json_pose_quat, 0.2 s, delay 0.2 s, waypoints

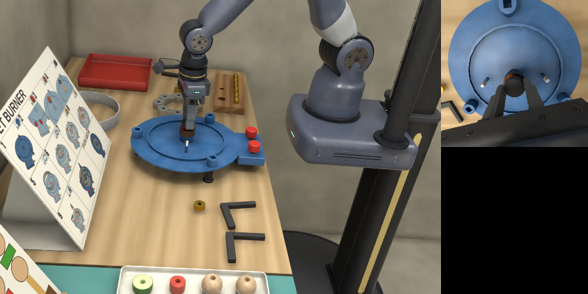R 457 91 111, 0 0 -100, 21 -98 0, 34. Base. Camera 486 1201 701, -9 -86 -51, -99 4 11
{"arm": {"position": [0.457, 0.091, 0.111], "rotation": [0.002, -0.994, -0.107, -0.002], "gripper": 0.034}, "base": [0.000, 0.000, 0.000]}

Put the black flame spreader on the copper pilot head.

{"arm": {"position": [0.457, 0.091, 0.104], "gripper": 0.000}, "base": [0.000, 0.000, 0.001]}
